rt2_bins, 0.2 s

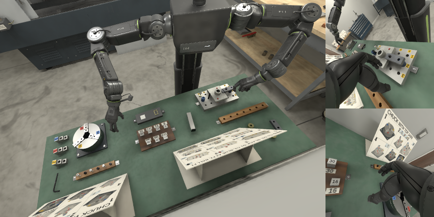R 463 -461 151, 0 0 -100, 94 -34 0, 65, tips 13 0 104, 20 78 105, 5 78 105, -8 34 56, -18 33 50. L 286 254 115, 0 0 -100, 19 98 0, 53, tips 13 -6 105, 20 -72 106, 6 -72 106, -8 -34 55, -18 -33 50. Base. Camera 842 -196 815, -56 -4 -83, 6 99 -8

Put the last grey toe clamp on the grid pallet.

0 128 128 128 128 128 128 48 128 128 128 128 128 128 128 128 128 128 128 128 128 128 128 139 136 129 128 129 172 87 128 128 128 128 128 128 128 128 128 128 128 128 128 128 128 128 128 128
